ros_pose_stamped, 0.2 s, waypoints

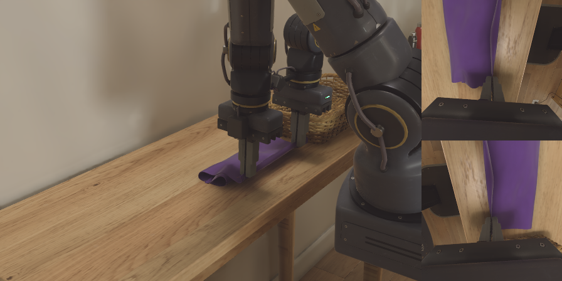R 346 -28 39, 7 0 -100, 100 -1 7, 2. L 348 149 40, 7 0 -100, -100 1 -7, 2. Base. Camera -180 867 452, 60 -71 -37, -77 -63 -5
right_pose: {position: {x: 0.3464, y: -0.0279, z: 0.0391}, orientation: {x: 0.710, y: 0.704, z: 0.025, w: 0.024}}
right_gripper: {position: 0.0022}
left_pose: {position: {x: 0.3481, y: 0.1491, z: 0.0402}, orientation: {x: -0.703, y: 0.710, z: -0.026, w: 0.023}}
left_gripper: {position: 0.0021}
base: {forward: 0.0000, left: 0.0000, turn_left: 0.000}

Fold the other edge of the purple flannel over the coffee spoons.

right_pose: {position: {x: 0.3353, y: -0.0284, z: 0.0266}, orientation: {x: 0.710, y: 0.703, z: 0.019, w: 0.020}}
right_gripper: {position: 0.0302}
left_pose: {position: {x: 0.3371, y: 0.1500, z: 0.0286}, orientation: {x: -0.703, y: 0.710, z: -0.020, w: 0.018}}
left_gripper: {position: 0.0301}
base: {forward: 0.0001, left: 0.0000, turn_left: 0.000}
